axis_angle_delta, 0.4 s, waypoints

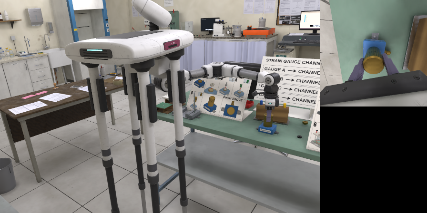R 438 -550 83, 0 1 -100, 98 22 0, 48. Base. Camera -995 -805 696, 77 53 -35, 54 -84 -7

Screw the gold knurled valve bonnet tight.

position: 0.0 0.0 0.0; rotation: 0.00 -0.01 -1.00 0.5; gripper: 6.6
base: 0.0 0.0 0.0
